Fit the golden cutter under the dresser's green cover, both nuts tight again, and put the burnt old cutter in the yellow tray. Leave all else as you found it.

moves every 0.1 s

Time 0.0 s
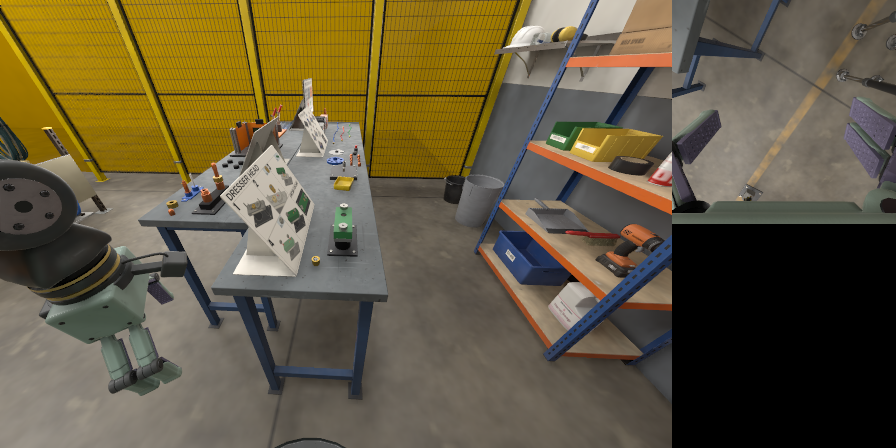C534 R434584292505599512548508412120e422550199

hold
R500497500
R500491500e500491500
R500484500e500483500
R500482500e500481500
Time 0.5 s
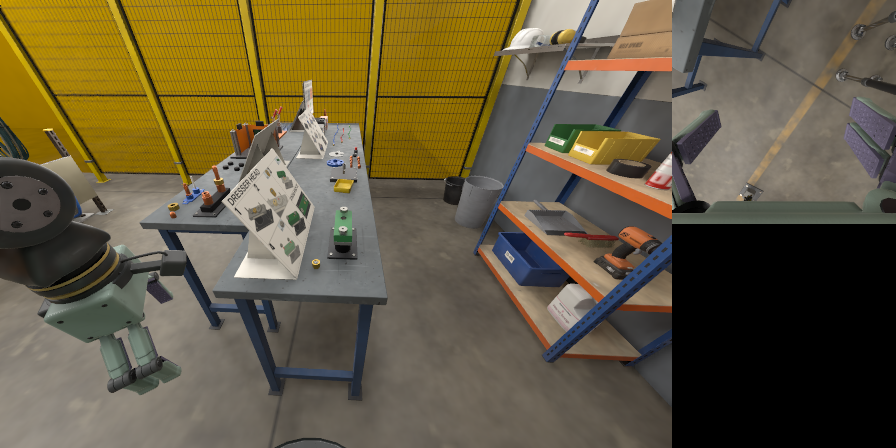C534 R434584293505599512548508412120e422551199

R500488500e500487500
hold
hold
hold
hold
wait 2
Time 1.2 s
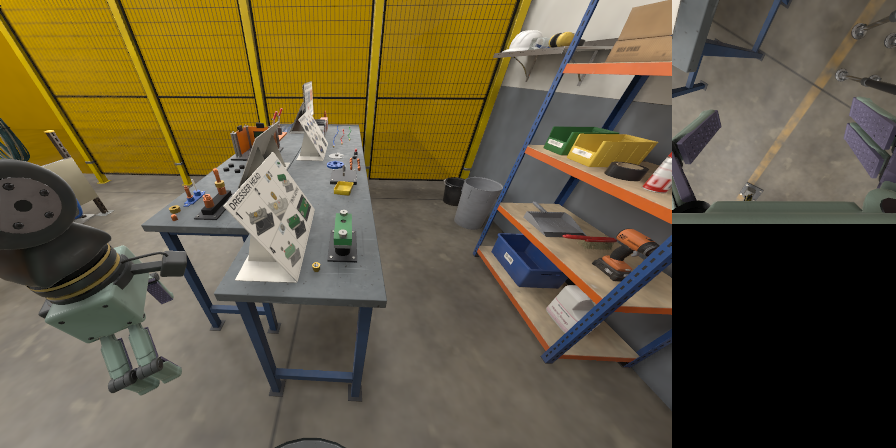C534 R434584293505599512548508412120e422550199

B500498501
B500497502
B501495503
B501494503
B501492504
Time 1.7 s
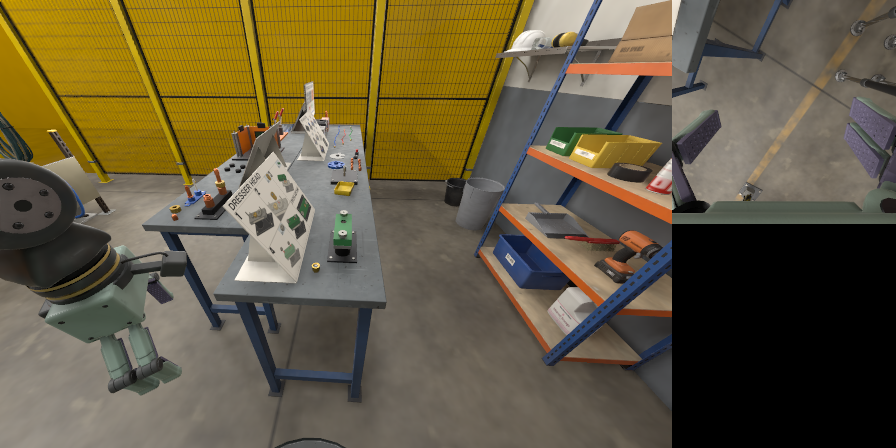C534 R434584293505599512548508412120e422550199

B500490505
B501489507
B501487507
B502486508
B501485508
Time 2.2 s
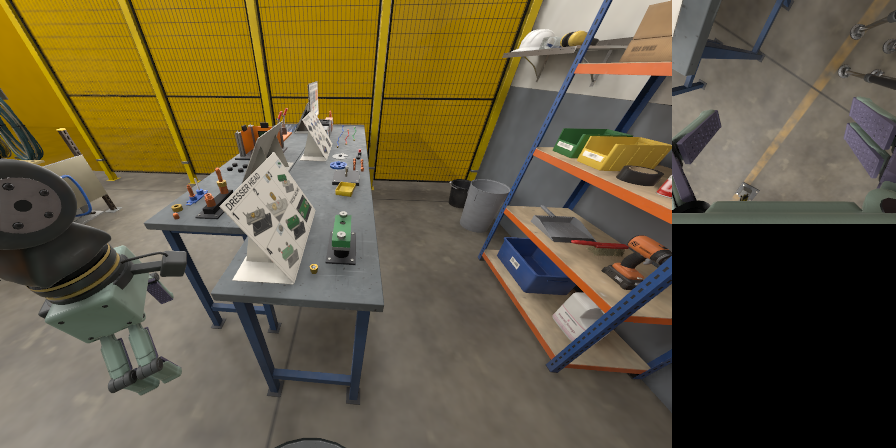C534 R434584293505599512548508412120e421550199

B501484509
B502482510
B502480512
B502479512
B502477512
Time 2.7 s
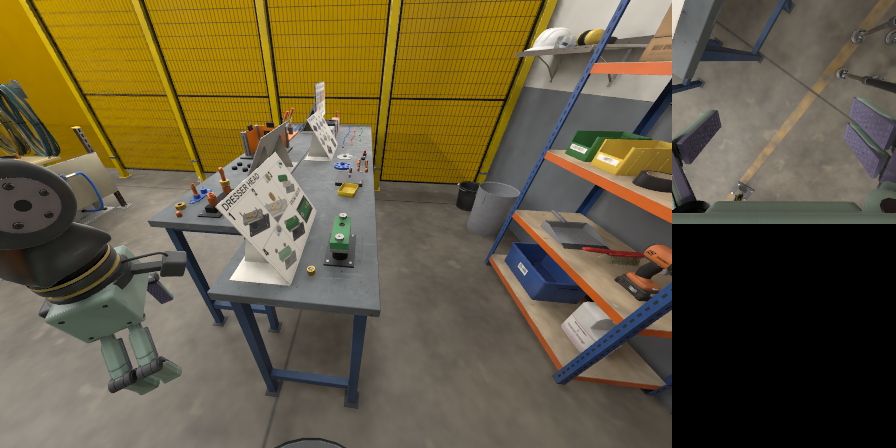C534 R434584293505599512548508412120e421550199

B503476513
B503475514
B503474515
B502472516
B502471516
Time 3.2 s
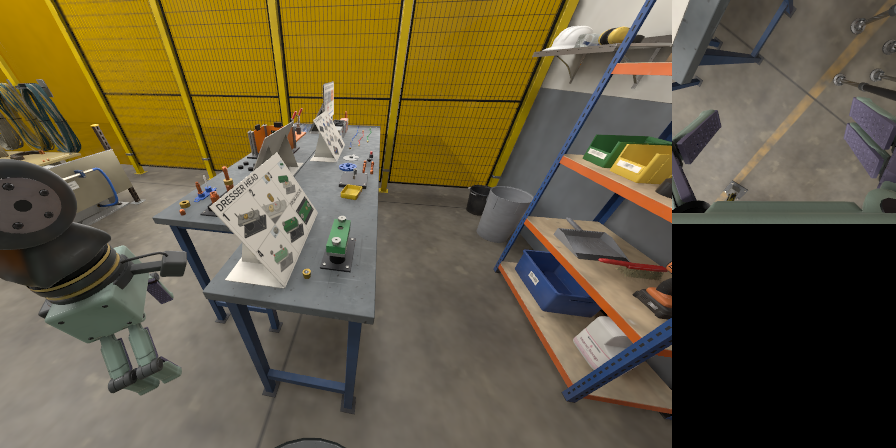C534 R434584293505599512548508412120e421550199

B503469517
B504468518
B504467519
B503466519
B503465519
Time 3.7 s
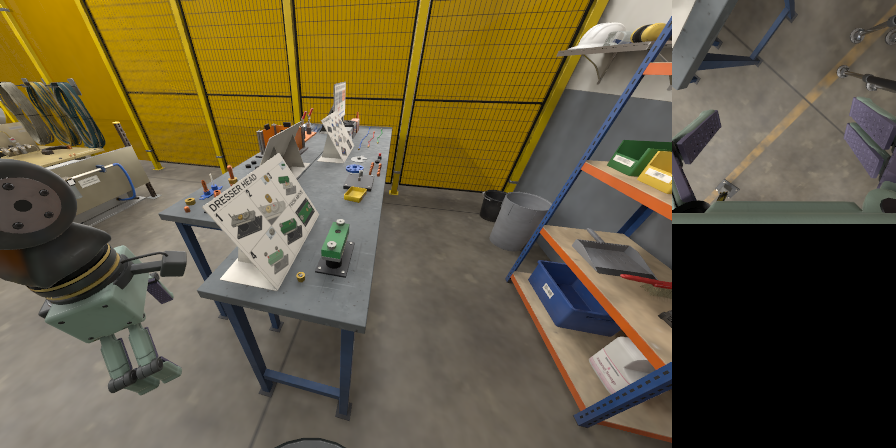C534 R434584293505599512548508412120e421550199

B504464520
B504463520
B504462521
B504461522
B504461523
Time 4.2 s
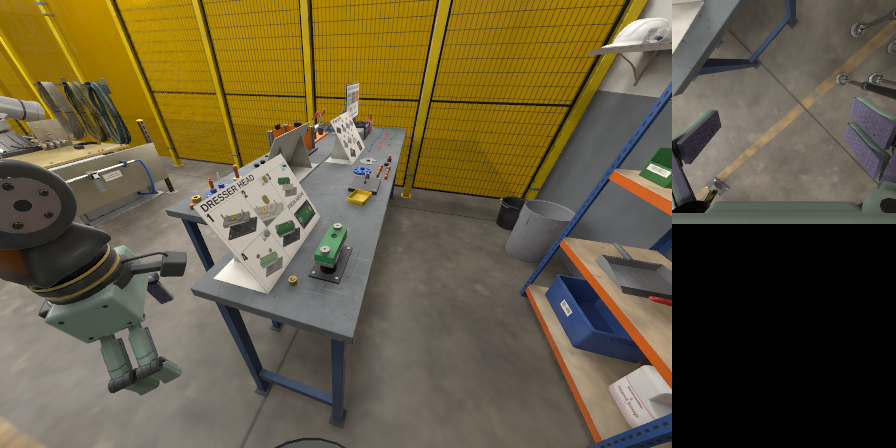C534 R434584293505599512548508412120e420550199

B504460523
B505458523
B505457523
B505456524
B505456525
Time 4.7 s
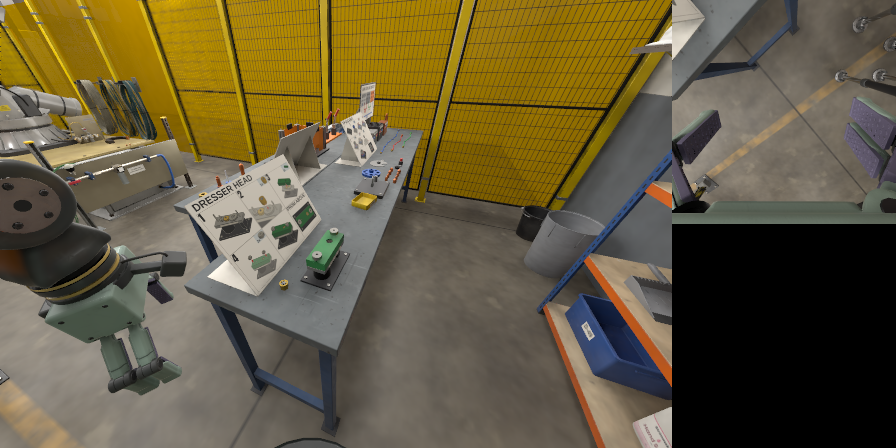C534 R434584293505599512548508412120e420550199

B505456525
B505455525
B505454526
B505453527
B505453526
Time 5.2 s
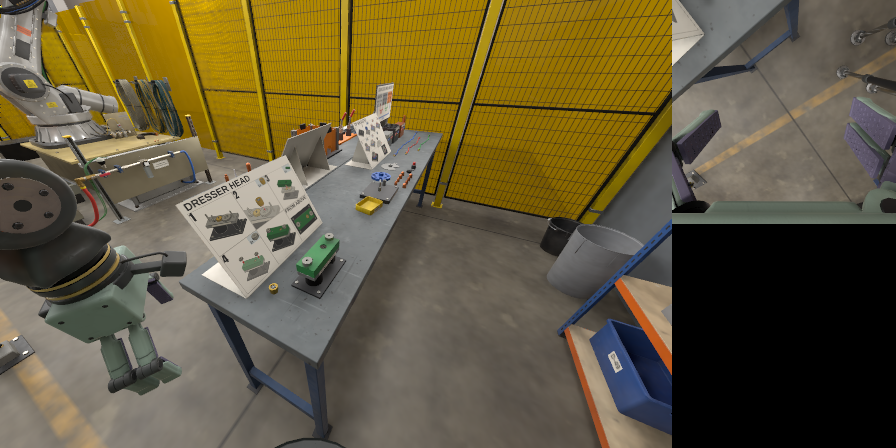C534 R434584293505599512548508412120e420550199

B505453526
B505452527
B505451528
B506450528
B506450527
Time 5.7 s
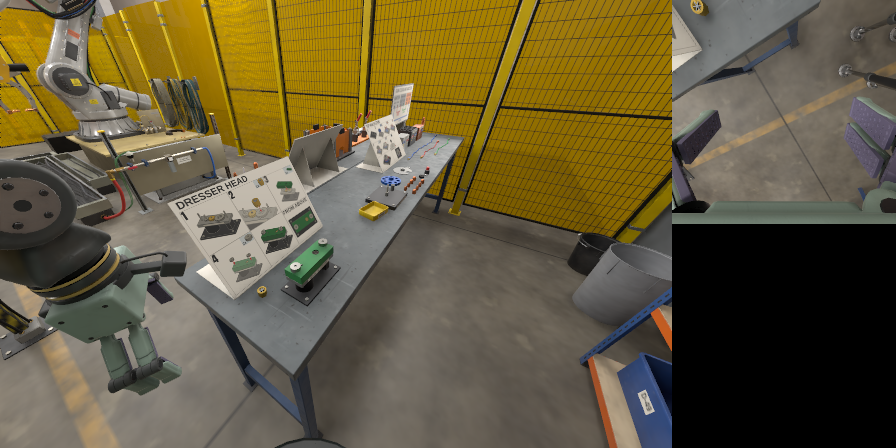C534 R434584293505599512548508412120e422550199

B506451527
B505451528
B505450528
B505449528
R501500500 B506450527
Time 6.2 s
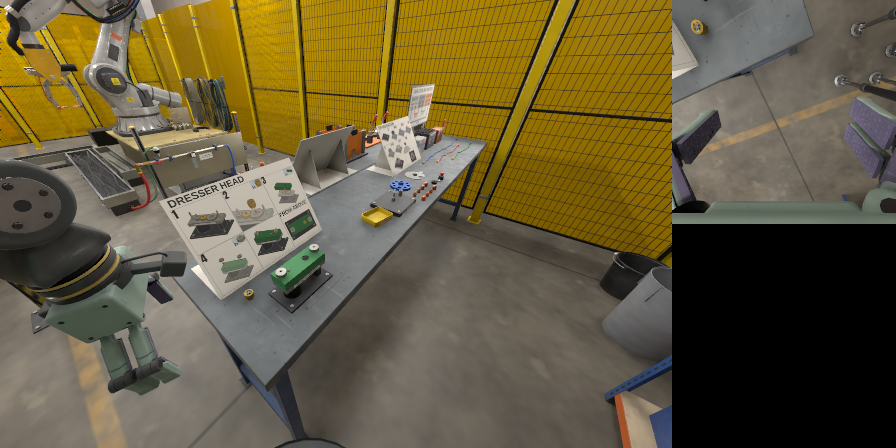C534 R434584293505599512548508412120e420550199

B506451528
B506451528
B505451528
B505451528
B505451527
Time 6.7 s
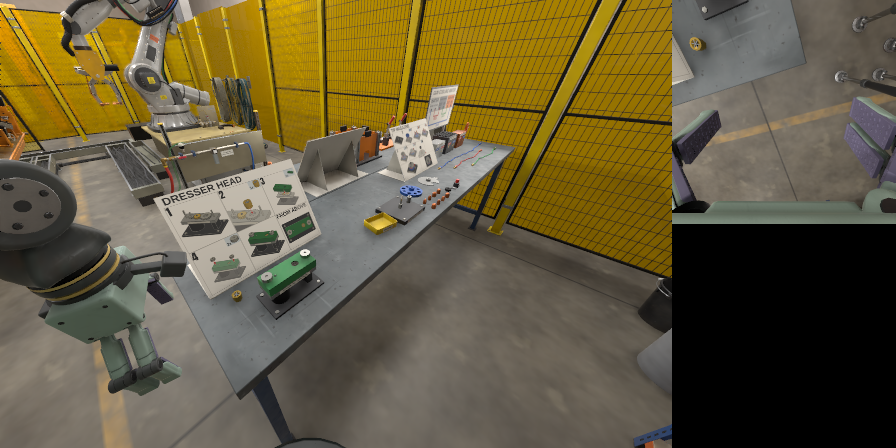C534 R434584292505599512548508412120e420550199

B506451527
B506450528
B506451528
B505452527
B505452526
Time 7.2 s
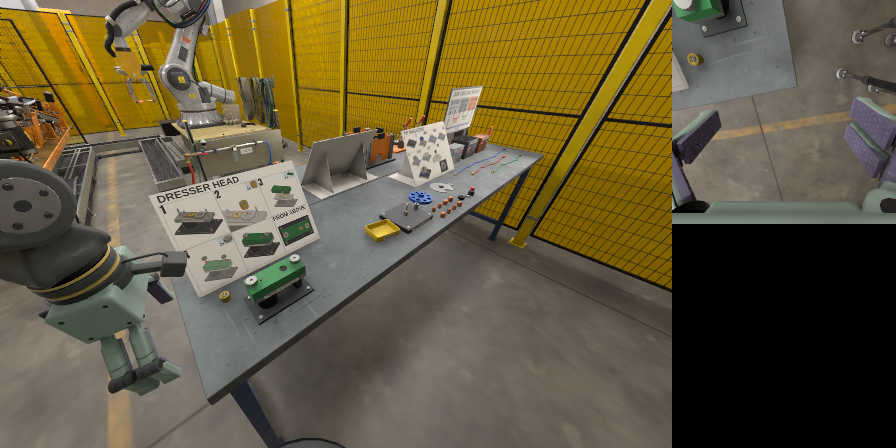C534 R434584292505599512548508412120e420550199

B505451527
B505453526
B505454526
B505454526
B505455526
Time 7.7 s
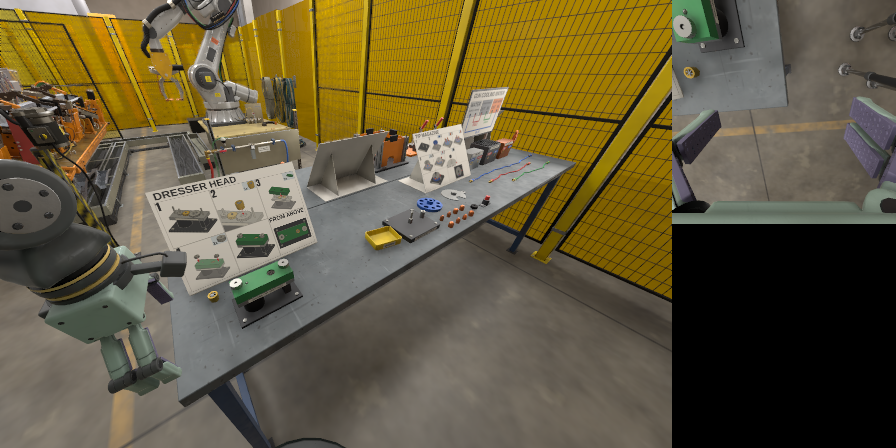C534 R434584292505599512548508412120e420550199

B505454526
B505455525
B505457524
B505458523
B504459523
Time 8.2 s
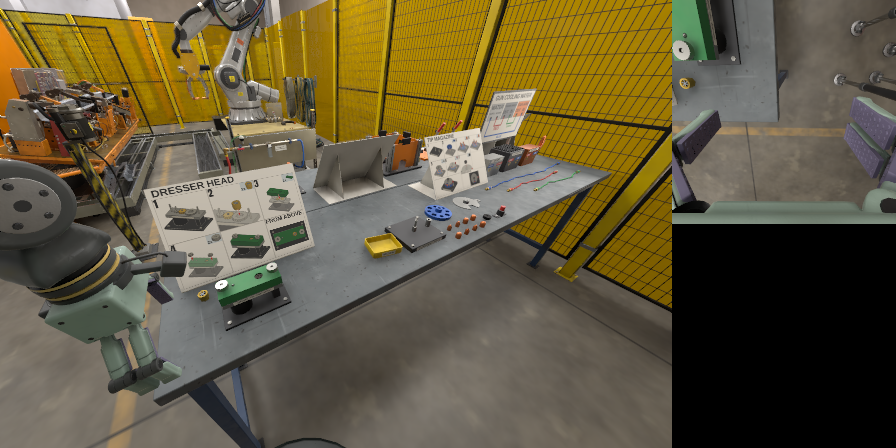C534 R434584292505599512548508412120e420550199

B504460522
B504460523
B504461522
B504462521
B504462521
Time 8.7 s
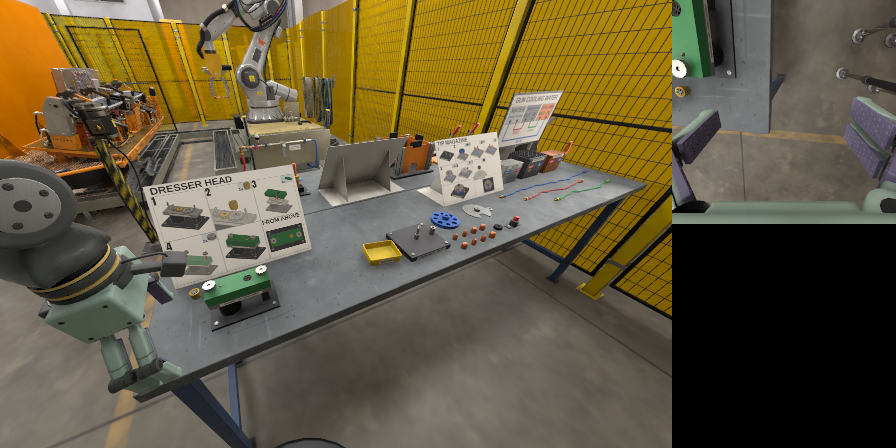C534 R434584292505599512548508412120e420550199

B504464520
B504465519
B504466519
B503468518
B503468518
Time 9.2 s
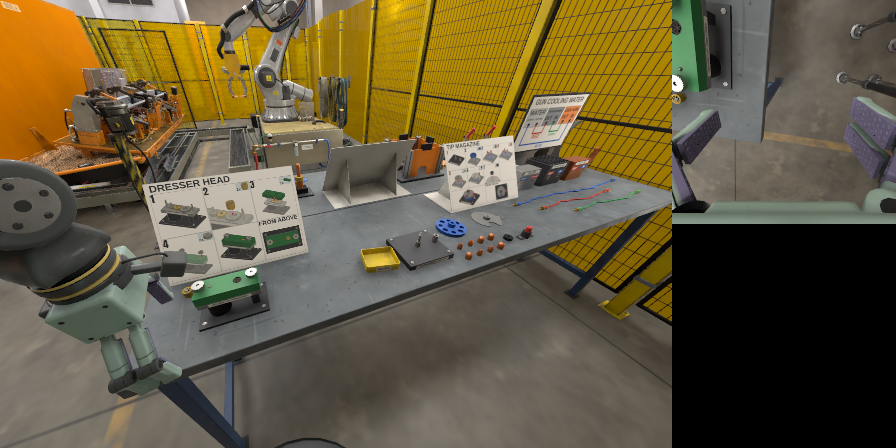C534 R434584292505599512548508412120e421550199

B503469517
B503470517
B503473515
B503473515
B502475514
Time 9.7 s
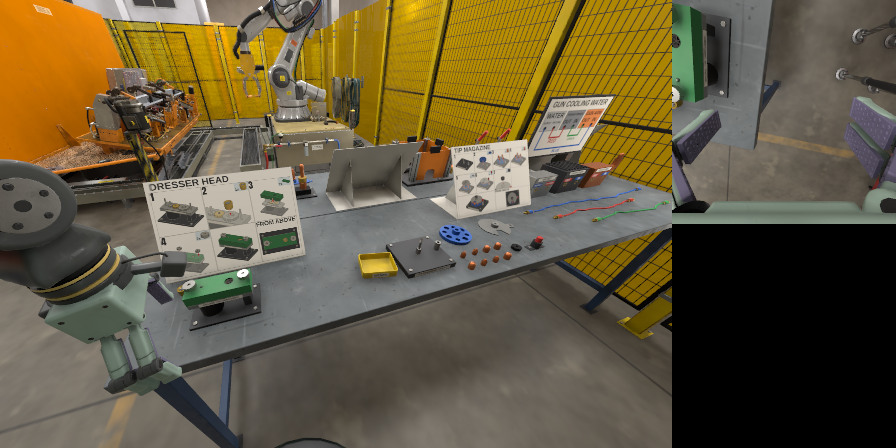C534 R434584292505599512548508412120e421550199

B502476513
B502478513
B502479512
B502480511
B502481510
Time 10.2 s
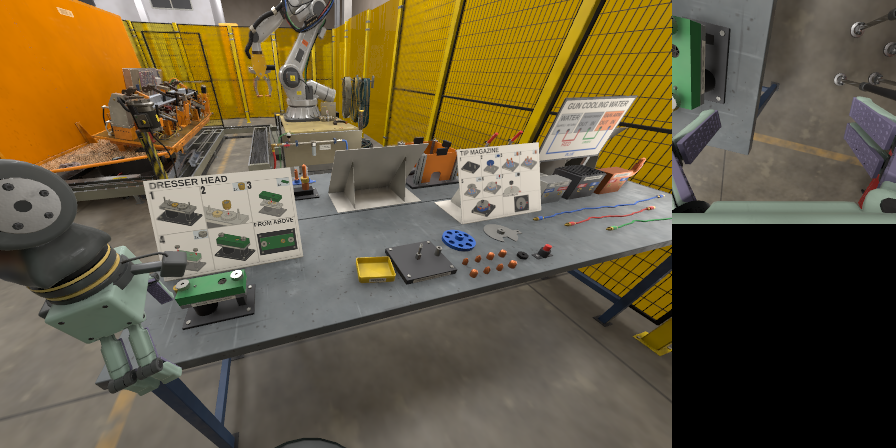C534 R434584292505599512548508412120e421550199

B502483510
B501485509
B501487508
B501488506
B501489506
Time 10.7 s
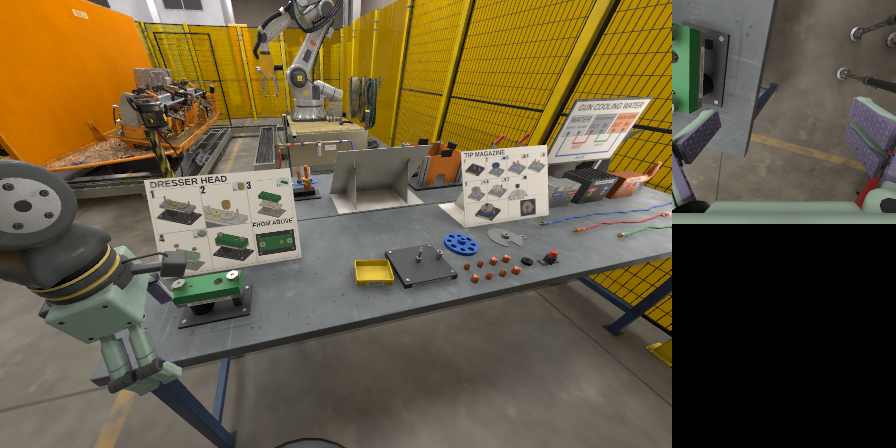C534 R434584292505599512548508412120e422550199

B501490505
B501492505
B501494503
B500495503
hold
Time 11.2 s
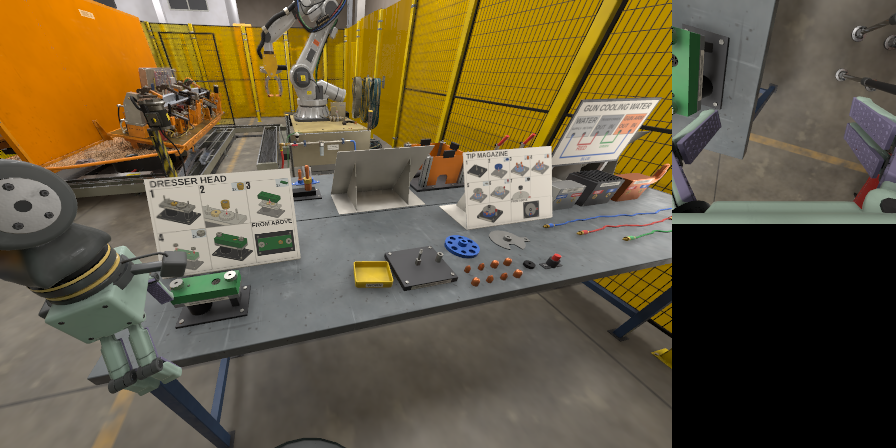C534 R434584292505599512548508412120e422550199

B500498501
hold
hold
hold
hold
hold
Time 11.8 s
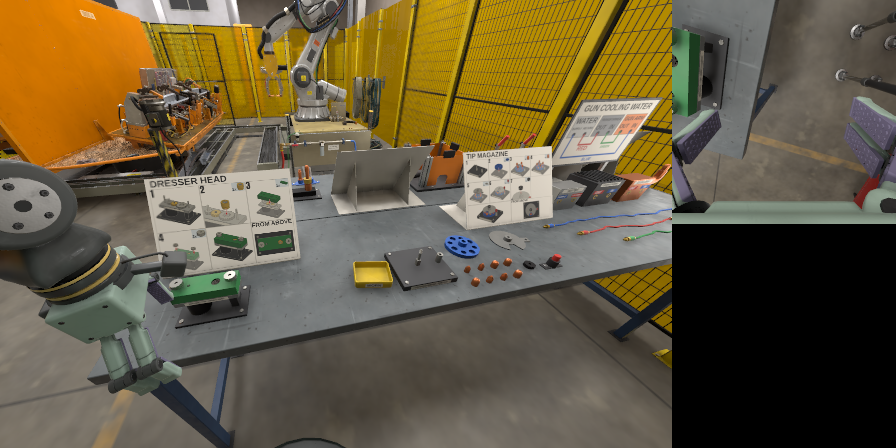C534 R434584292505599512548508412120e422550199

hold
R498501506501494498500
R495502513502488495500
R491504521504480492500
R488506527506473491500
R486506531507469491500e491510508
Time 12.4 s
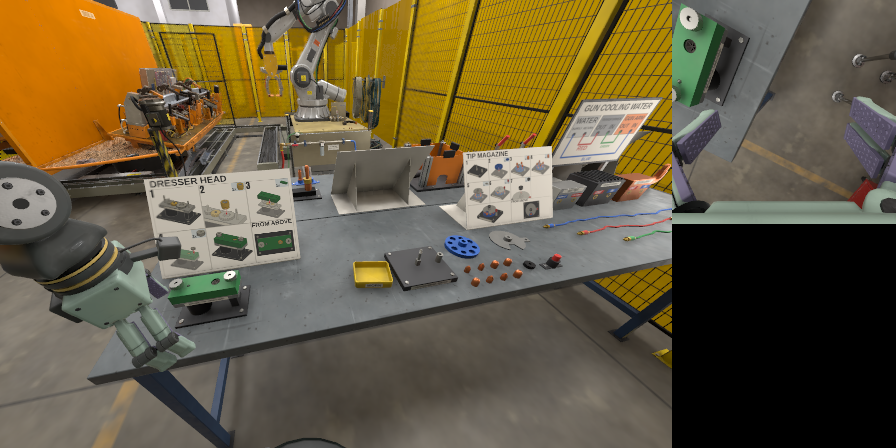C534 R431585298510598517565506424120e421549201

R486506533508468491500e490513508
R486506532509470492500
R486506530510471494500
R487505528510472495500
R488505526509474497500e499500502
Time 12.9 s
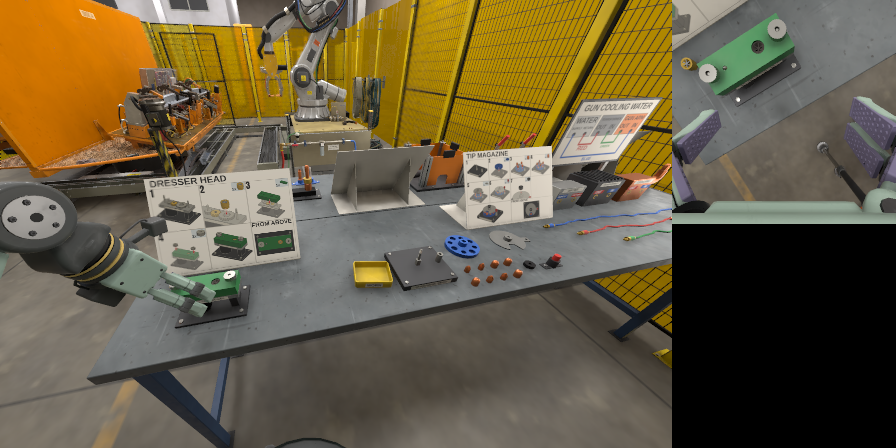C534 R423588316508592538596502474120e419551204

R488504525508475498500e495504505
R489504525508476499500e496501506
R489504524508476499500e495503507
R489505524508475500500e495501511
R488504524508476501500e495498514
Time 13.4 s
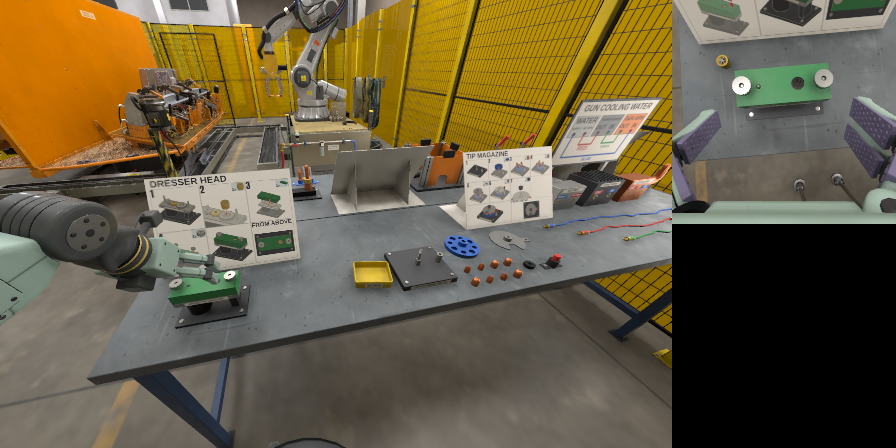C534 R417591328491586550598500518120e416552209

R488504523508477502500e494498517
R489504523507477503500e492500521
R490504521506478503500e490504525
R492502516505484503500e493502521
R495501511504489502500e496499513
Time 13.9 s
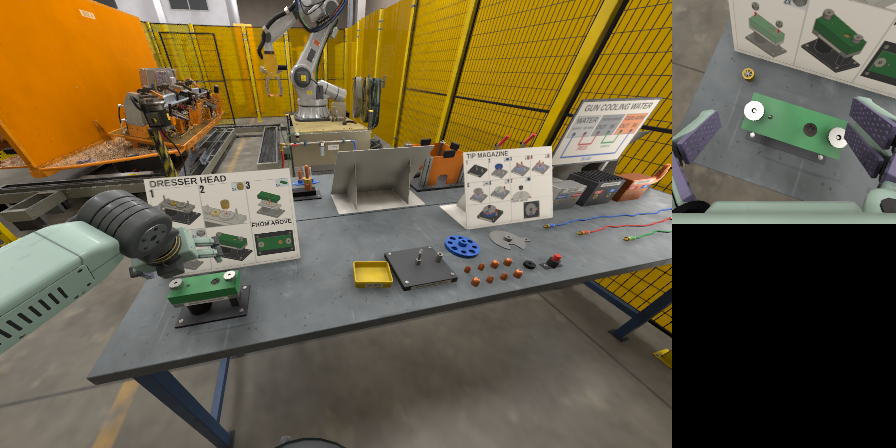C534 R411593339469580551585499553120e412552219

R498500505502494502500
hold
hold
hold
R499501500499505499460
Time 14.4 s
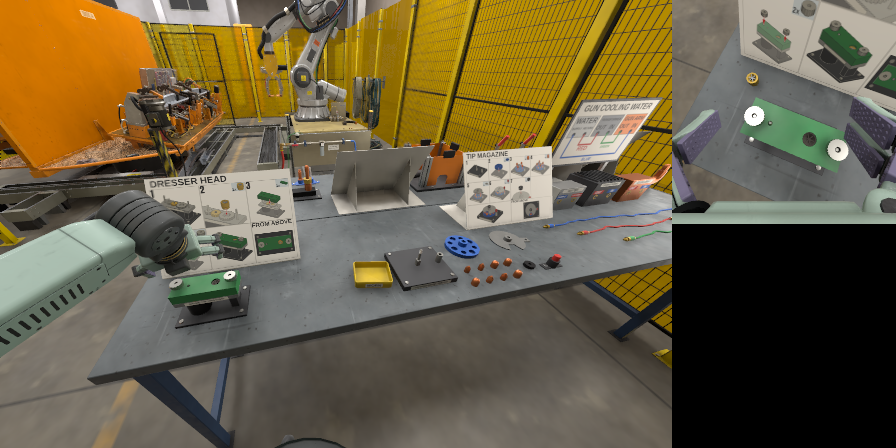C534 R411593340465579551582500557120e412551221

R499501500498511499460
R498501500497517498460
R499502499496522498460
R498502499496526498460
R498502500495528499460
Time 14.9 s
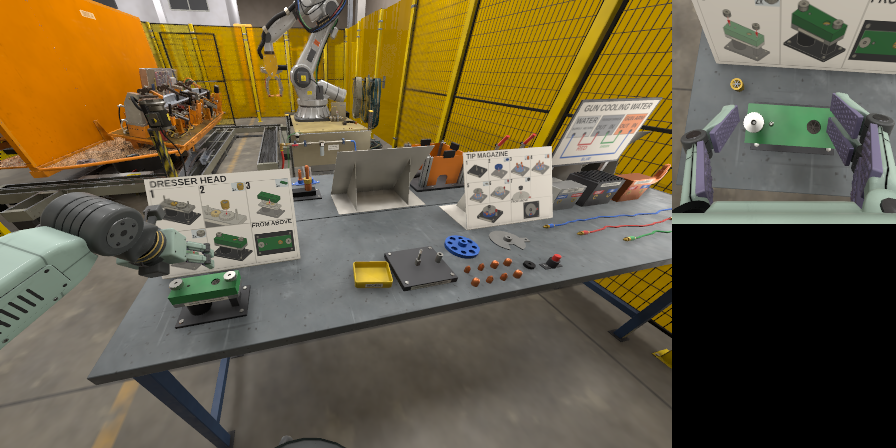C534 R410594340487583555597500524086e410560218

R498502500495527499460
R499502500495528500460
R498502499495527500500
R498502499494527501500
R498502499494528502500
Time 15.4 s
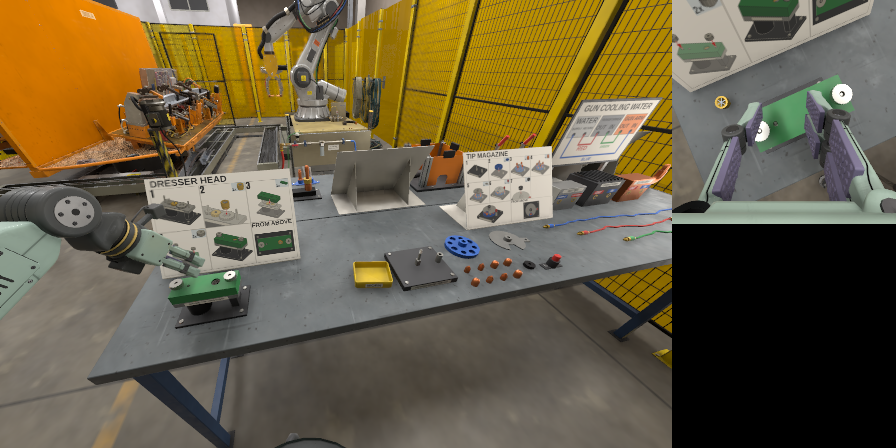C534 R409595340512588546597500475042e407568224

R498502499495528502500
R498502499496528502500
R498502499495528503500
R498502499495528504500
R497502499496529504500
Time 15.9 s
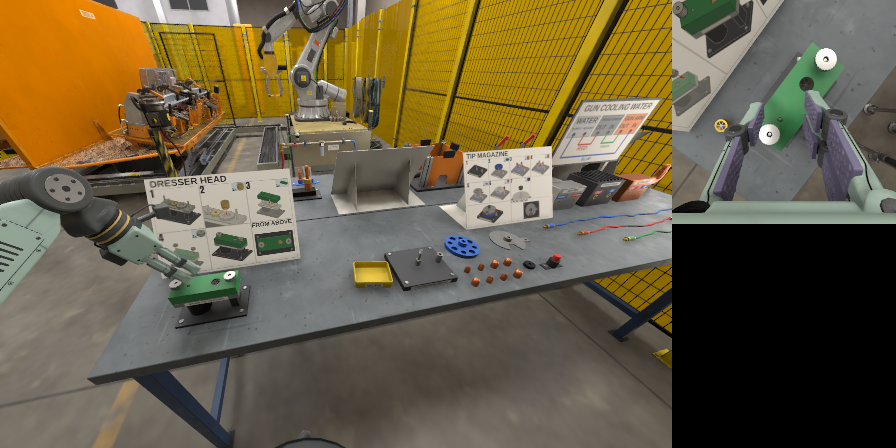C534 R408596339527592529573500432042e404570236

R497502499496530504500
R496502499496531505500
R497502499497532506500e504482521
R496503498498533507500e507470515
R496502498499535507500e507473515
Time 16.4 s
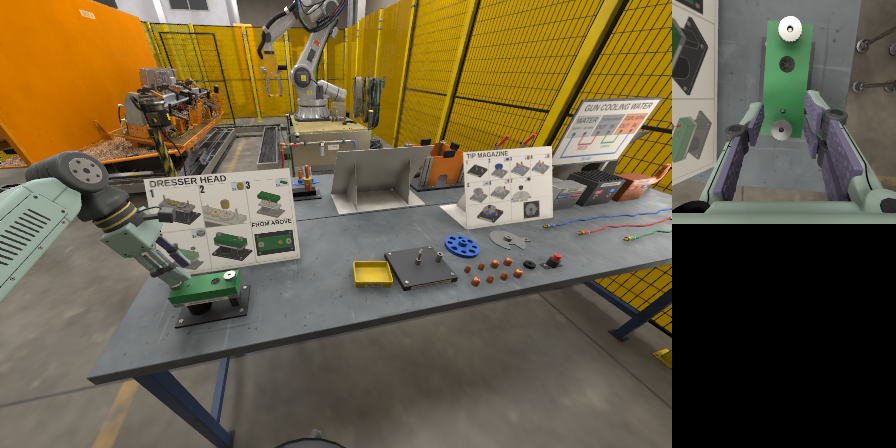C534 R406597338528596507525500403042e405564248

R496502498499537507500e507479516
R495503499500538508500e505486516
R494502499501538508500e504492511
R495502499502541508500
R495503499503542508500e503491503
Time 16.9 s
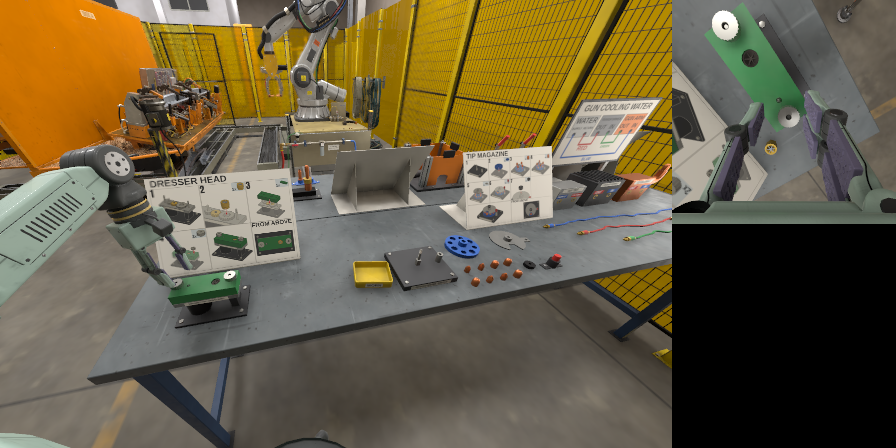C534 R404598338515599493456500410042e408558254

R496503500505544507500e503489496
R495502499506543506500e500497493
R496503499506544505500
R496505500507542505500
R496507500505531503500
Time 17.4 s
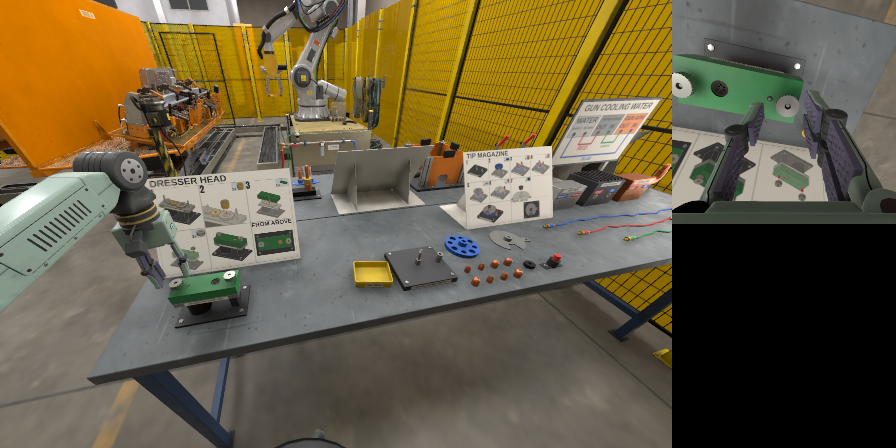C534 R401600337500600498407500464042e407558251

R496510500503518501500
R497514500501508500500
R499516500501503500477
R500511500
hold
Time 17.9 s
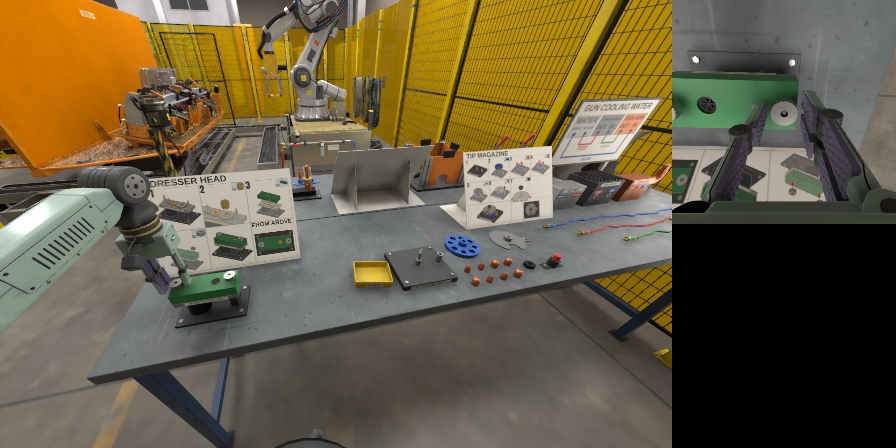C534 R400606337500600500403500475032e406562249

hold
hold
hold
hold
hold
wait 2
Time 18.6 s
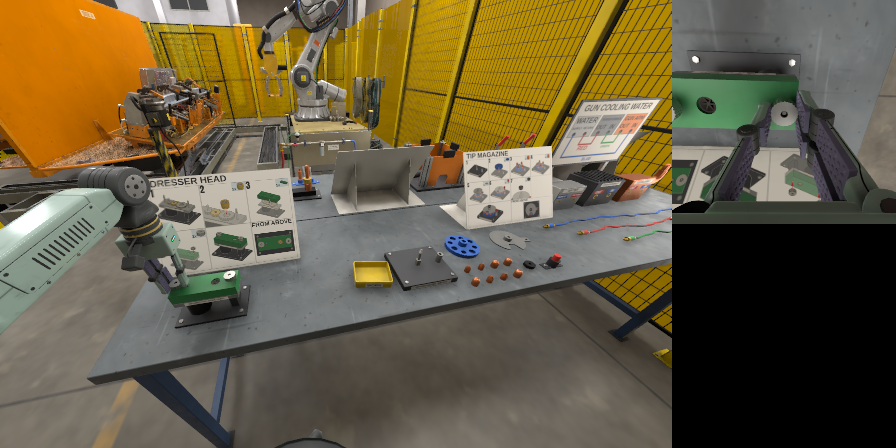C534 R400606337500600500403500475025e406562249

R500500500500475500500
R500500500500450500500
R500500500500439500500
R500500500500438500500
R500500500500438500500
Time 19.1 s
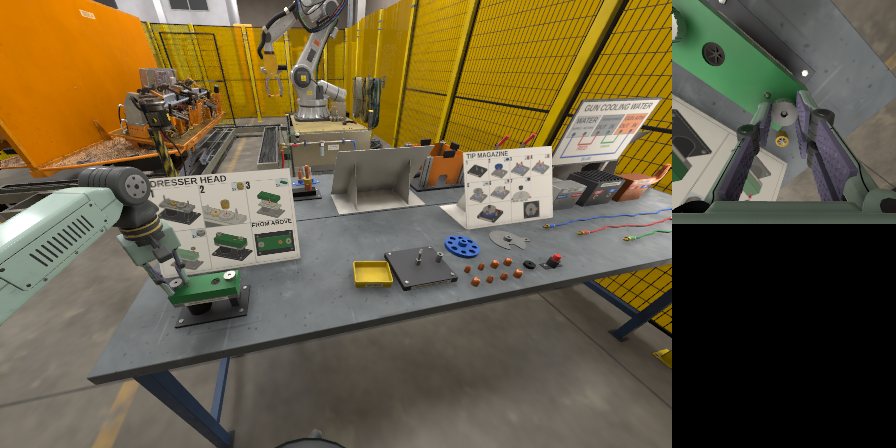C534 R400606337500600500448500415025e407558248

R500500500500437500500e505484498
R500500500500437500500
R500500500500437500500
R501500500500438500500e503491499
R501500500500438500500e500499500
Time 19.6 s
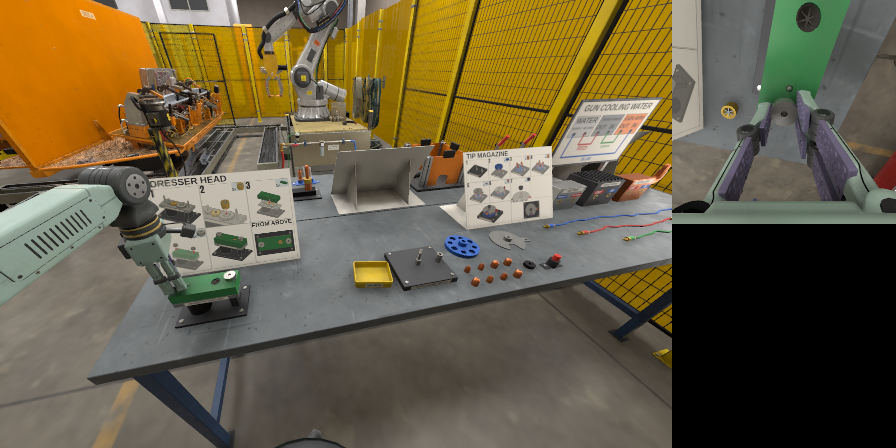C534 R400606337500600500555500416025e409552248

R501499500500438500500
R501499500500436500500e500501500
R501499500500437500500
R501499500500438500500e499503500
R501499500500437500500e498504500
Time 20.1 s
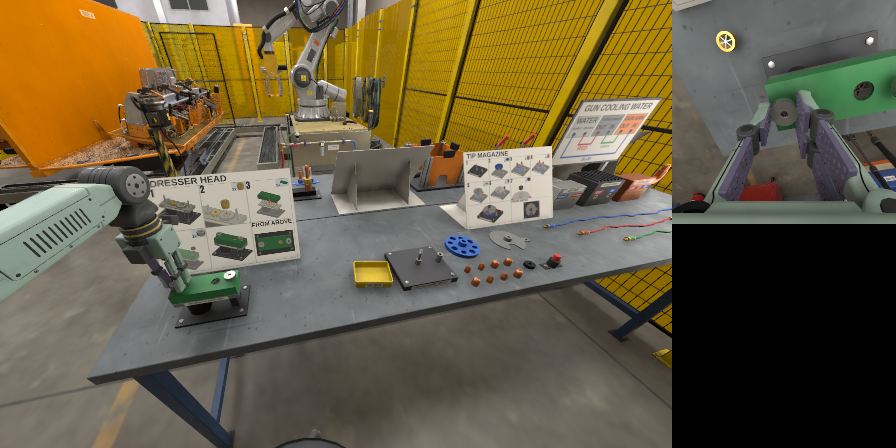C534 R400606337500600500599500511025e409551248

R500499501500437500500
R500499501500437500500e500500500
R500499501500437500500e500501499
R500499501500437500500e500501499
R500499501500437501500e500501499
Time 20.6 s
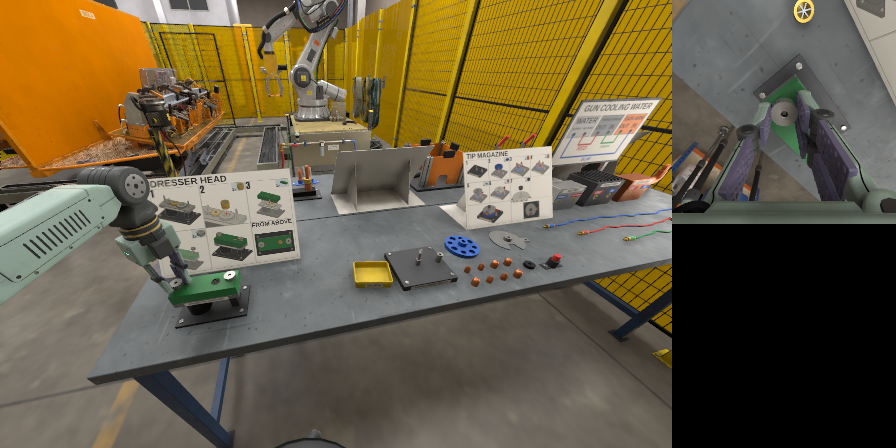C534 R400606337501600500533500594025e409552248

R500499501500438501500
R500499501500437500500e500500500
R500499500500438500500e499502500
R500499500500437500500
R500499500500437500500
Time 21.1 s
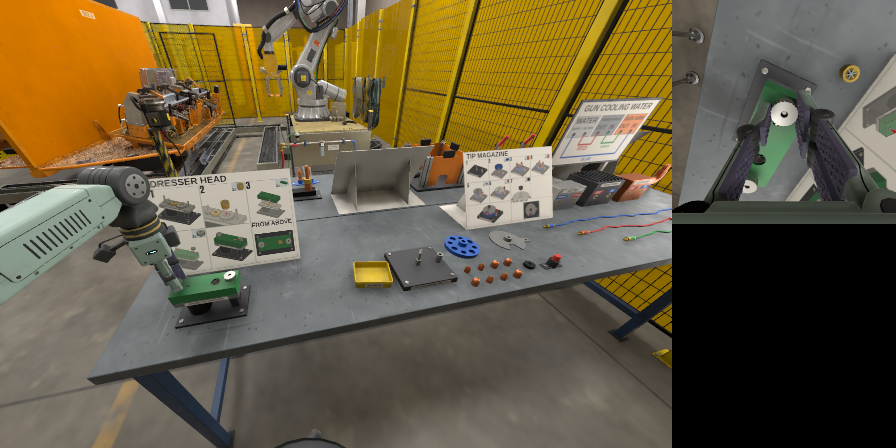C534 R400606337500600500431500572025e410551247

R500499500500441500500
R500499500500462500500
hold
hold
R500499500500500500500
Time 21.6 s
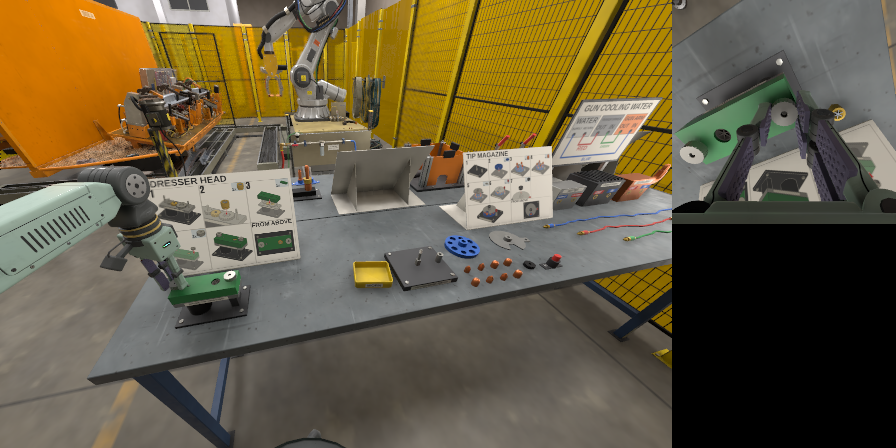C534 R400606337500600500403500524025e411546247

R500499500500500500510
hold
hold
hold
R500501500500504500500
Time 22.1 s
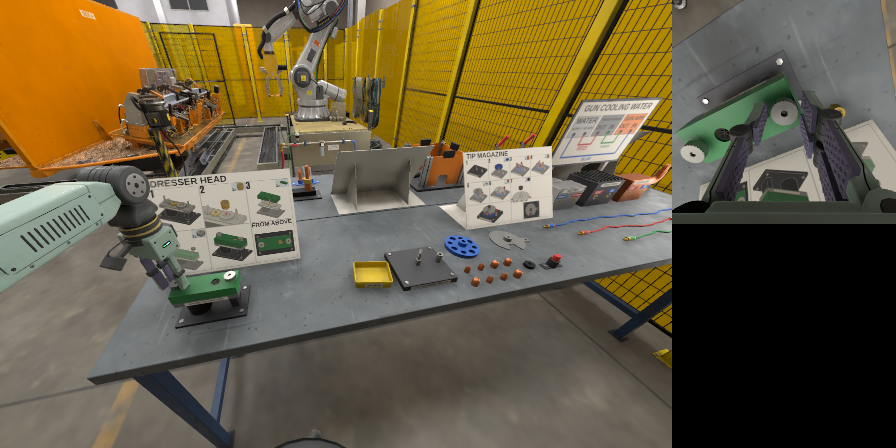C534 R400605337500600500403500524035e411546247

R500501500500525500500
R500500500500548500500
R500500500500560500500
R500500500500564500500
R500500500500562500500
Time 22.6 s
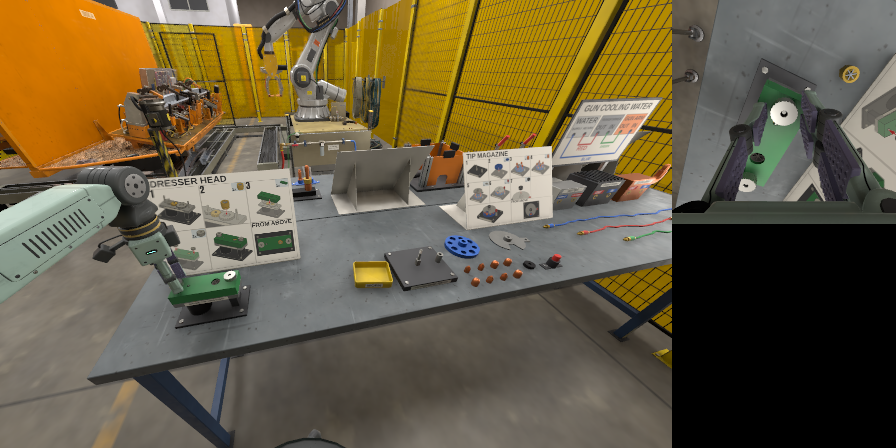C534 R400606337500600500447500585035e409552247

R500500500500564500500
R500500500500564501500
R500500500500563500500
R500500500500563500500e495517503
R500500500500564500500
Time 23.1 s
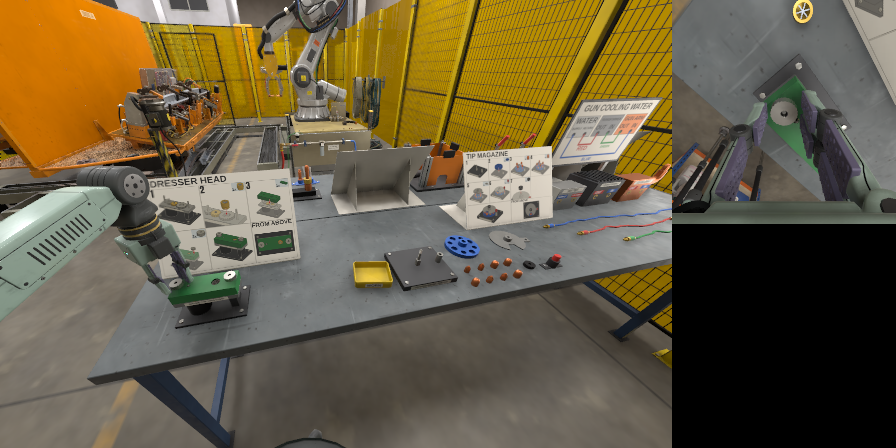C534 R400605337500600500554500584035e407559248

R500501500500563500500
R500501500500562500500e499505502
R500500500500563500500e501496500
R500500500500562500500
R500499500500563500500
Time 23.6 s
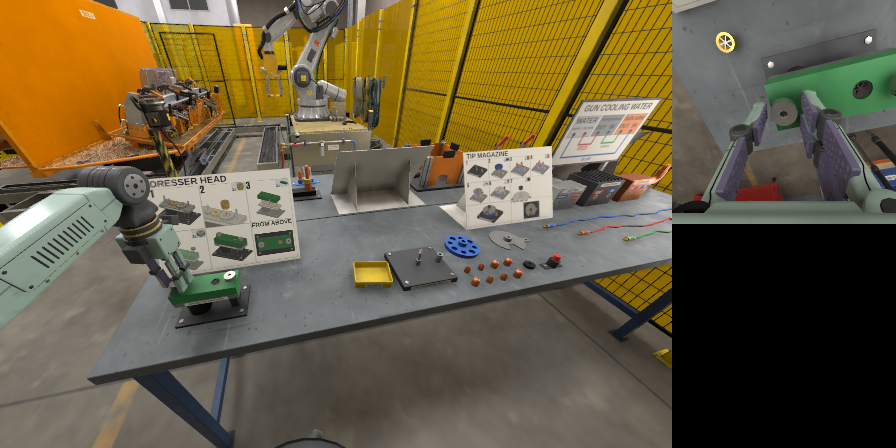C534 R400606337500600500600500499035e406562249

R500500501500563500500e500500500
R500500500500564500500e501496499
R500500499500563500500
R500500500500563500500e499505500
R500500501500563500500e501496499
